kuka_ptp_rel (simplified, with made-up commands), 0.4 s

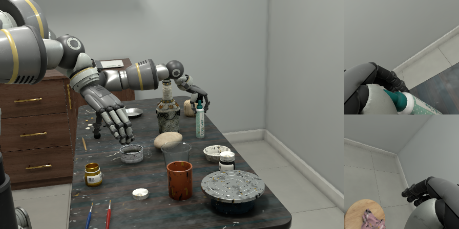R joints 100 23 -96 101 -125 79 -97, 598 7 1060, 0 0 -100, 100 0 0, 81, tips 13 -10 103, 18 89 104, 3 90 105, -11 90 102, -24 88 86. L joints 5 46 40 67 26 -61 15, 372 751 865, 0 0 -100, -53 -85 0, 27, tips 13 -20 104, 20 -59 105, 5 -59 105, -8 -34 54, -18 -33 49. Torso joints 272. Camera 1202 -620 1384, -55 78 -31, 82 56 -4

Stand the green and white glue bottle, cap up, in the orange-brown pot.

L: PTP_REL {A1 -1.77, A2 2.06, A3 1.92, A4 3.61, A5 4.09, A6 -3.81, A7 -3.41}
L: GRIP(10.8)
L: SET_thumb({thumb_x 0.1, thumb_y -1.9, thumb_z -0.6})
L: SET_index({index_x 0.0, index_y 2.6, index_z -0.4})
L: SET_middle({middle_x -0.8, middle_y 2.6, middle_z -0.3})
L: SET_ring({ring_x 0.0, ring_y 0.0, ring_z -1.6})
L: SET_little({little_x 0.1, little_y 0.0, little_z -2.5})
